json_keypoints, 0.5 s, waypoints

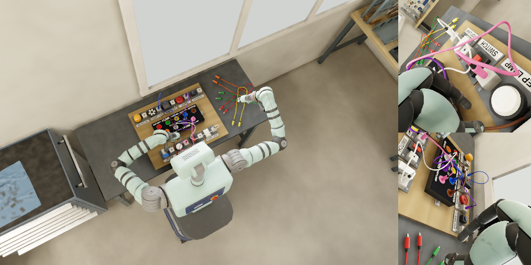R 357 -502 1060, 23 -13 -97, 51 86 0, 11, tips 13 23 104, 13 55 105, 5 36 62. L 372 -52 888, 0 0 -100, -5 100 0, 11, tips 13 -23 104, 13 -55 105, 6 -37 63. Base. Camera -151 214 2694, 26 -22 -94, -48 -88 7
{"right": {"points": [329.9, -486.3, 1176.3, 349.3, -515.1, 1060.4, 364.8, -488.8, 1060.5], "thumb": [13.1, 22.7, 104.2], "index": [13.1, 55.3, 104.9], "middle": [5.5, 36.5, 62.2]}, "left": {"points": [372.1, -51.5, 1007.7, 371.2, -36.1, 887.7, 372.9, -67.1, 887.7], "thumb": [13.1, -22.6, 104.3], "index": [12.5, -55.5, 105.1], "middle": [5.6, -37.0, 62.7]}, "base": [0.0, 0.0, 0.000]}

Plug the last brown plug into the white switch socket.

{"right": {"points": [330.0, -486.1, 1176.3, 349.6, -514.8, 1060.4, 364.7, -489.0, 1060.5], "thumb": [12.7, 22.9, 104.0], "index": [12.6, 55.9, 104.7], "middle": [5.5, 36.6, 62.2]}, "left": {"points": [376.6, -46.6, 962.7, 375.6, -30.6, 842.7, 377.0, -62.6, 842.7], "thumb": [12.6, -23.6, 104.3], "index": [12.5, -54.4, 105.0], "middle": [5.6, -37.1, 62.9]}, "base": [0.0, 0.1, 0.000]}
